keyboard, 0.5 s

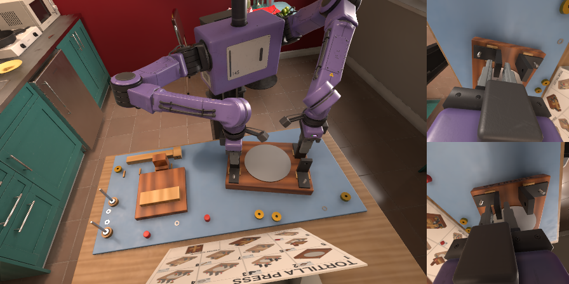R 23 593 435, 0 100 0, 13 0 99, 26. L 267 593 468, 0 100 0, -12 0 -99, 26. Base. Camera 709, -7 76 65, 100 9 0

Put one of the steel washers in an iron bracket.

R> a28 r43 s26 q12 z4 L> r1
